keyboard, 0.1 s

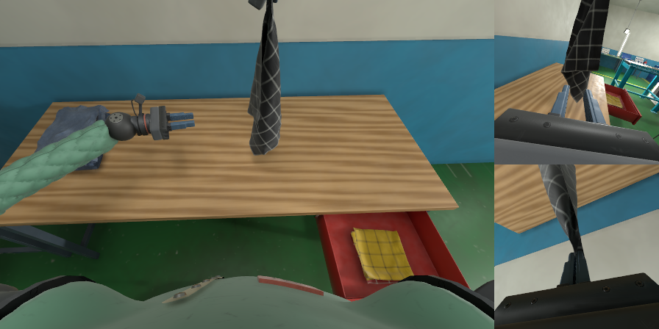R 57 159 568, 8 71 70, -99 -3 14, 2. L -188 482 522, 96 10 26, 26 0 -97, 28. Base. Head 0 54. Camera 1585, 0 82 58, 100 0 0

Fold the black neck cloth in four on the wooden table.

R> r1 i1 q2 x2 L> d1 s3
